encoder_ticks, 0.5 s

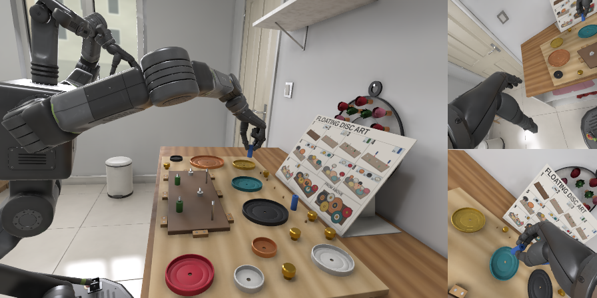R joints 125 35 -115 85 81 -64 62, 633 -206 154, 1 0 -100, 99 -17 1, 9, tips 15 36 124, 24 60 126, 7 59 126, -10 43 56, -22 41 51. L joints 148 65 -73 124 -66 110 -115, 281 249 348, 0 -1 -100, -100 0 0, 96, tips 15 12 123, 21 -106 124, 4 -106 125, -13 -107 122, -28 -104 102. Torso joints 219. Base. Camera 158 -883 372, 46 84 -27, 89 -46 7
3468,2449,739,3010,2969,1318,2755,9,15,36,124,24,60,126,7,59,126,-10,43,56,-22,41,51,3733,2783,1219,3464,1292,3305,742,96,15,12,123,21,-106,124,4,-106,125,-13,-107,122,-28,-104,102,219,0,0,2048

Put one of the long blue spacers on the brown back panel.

3571,2562,726,3345,2931,1226,2958,0,15,49,120,22,54,123,5,52,123,-10,43,55,-21,41,51,3734,2782,1219,3462,1291,3306,742,96,15,12,123,21,-106,124,4,-106,125,-13,-107,122,-28,-104,102,218,0,0,2048
